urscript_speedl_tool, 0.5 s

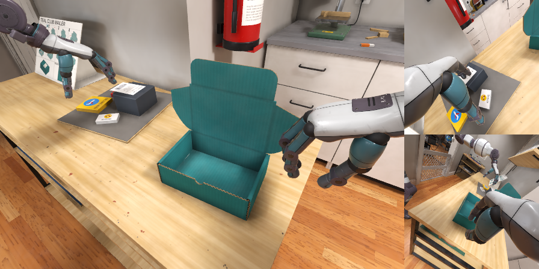R 178 285 247, -13 99 7, -87 -14 47, 30, tips 21 33 153, 30 83 154, 6 83 154. L -374 291 644, 4 100 -1, -76 3 -65, 119, tips 21 13 152, 30 -129 154, 6 -130 155. Base. Camera 441, -2 62 79, 100 3 0

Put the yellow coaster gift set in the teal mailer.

speedl(in_tool([0.000, 0.000, 0.000, 0.00, 0.00, 0.00]), a=5) # right
rq_move(191) # right
set_thumb([0.000, 0.000, 0.000]) # right
set_index([0.000, 0.000, 0.000]) # right
set_middle([0.000, 0.000, 0.000]) # right
speedl(in_tool([-0.236, 0.005, -0.006, -0.05, -0.06, -1.00]), a=5) # left
rq_move(0) # left
set_thumb([0.000, 0.000, 0.000]) # left
set_index([0.000, 0.000, 0.000]) # left
set_middle([0.000, 0.000, 0.000]) # left
set_base([0.000, 0.000, 0.000])
